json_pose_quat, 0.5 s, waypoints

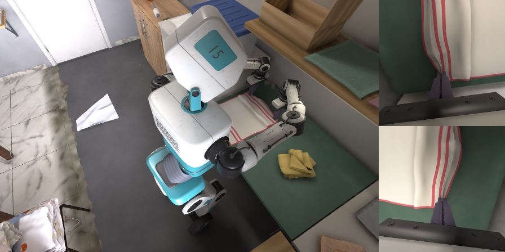R 601 -93 453, 0 0 -100, 99 -13 0, 2. L 630 141 454, 3 13 -99, -99 13 -1, 2. Base. Camera -238 -435 1452, 32 49 -81, 81 -58 -4
{"right": {"position": [0.601, -0.093, 0.453], "rotation": [0.000, -0.752, -0.659, -0.003], "gripper": 0.002}, "left": {"position": [0.630, 0.141, 0.454], "rotation": [0.055, -0.658, 0.750, 0.041], "gripper": 0.002}, "base": [0.000, 0.000, 0.000]}

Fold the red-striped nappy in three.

{"right": {"position": [0.597, -0.092, 0.451], "rotation": [-0.001, -0.752, -0.659, 0.001], "gripper": 0.000}, "left": {"position": [0.626, 0.143, 0.452], "rotation": [0.053, -0.657, 0.750, 0.044], "gripper": 0.000}}
